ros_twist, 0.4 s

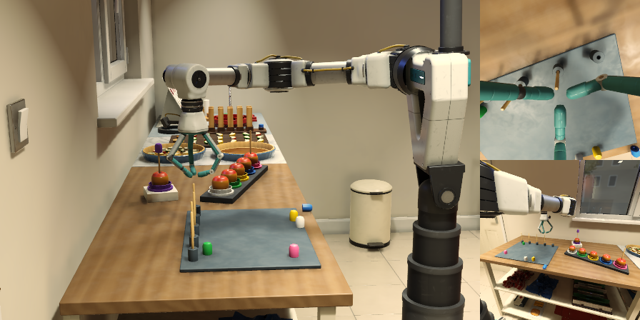R 642 -122 929, -1 0 -100, -77 -64 1, 18, tips 0 -15 167, 14 8 167, -13 8 167. Base. Camera 571 1597 1379, -3 -98 -22, -100 3 -1

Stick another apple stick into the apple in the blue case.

twist: {linear: {x: 0.000, y: -0.002, z: -0.004}, angular: {x: 0.00, y: 0.00, z: 0.00}}
gripper: {position: 0.018}
thumb: {thumb_x: 0.000, thumb_y: 0.000, thumb_z: 0.000}
index: {index_x: 0.000, index_y: 0.000, index_z: 0.000}
middle: {middle_x: 0.000, middle_y: 0.000, middle_z: 0.000}
cmd_vel: {linear: {x: 0.000, y: 0.000}, angular: {z: 0.000}}
